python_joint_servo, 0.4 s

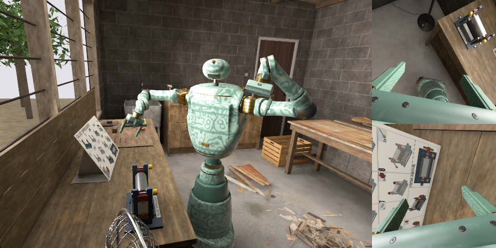R joints 76 85 -78 128 91 -104 8, 402 -443 172, 29 -33 -90, -87 29 -39, 106. L joints 102 71 -47 120 -132 143 1, 378 329 442, 40 -13 -91, 5 -99 16, 110. Torso joints 369. Base. Camera 1305 569 616, -81 -51 -27, -54 84 4
right.servo_j([1.325, 1.477, -1.359, 2.229, 1.582, -1.819, 0.148])
right.gripper.move(0.106)
left.servo_j([1.789, 1.240, -0.817, 2.089, -2.300, 2.495, 0.013])
left.gripper.move(0.110)
torso.move(0.369)
base.move(0.000, 0.000, 0.000)

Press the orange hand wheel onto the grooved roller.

right.servo_j([1.278, 1.755, -1.368, 2.176, 1.674, -1.656, 0.002])
left.servo_j([1.790, 1.240, -0.818, 2.090, -2.301, 2.496, 0.013])
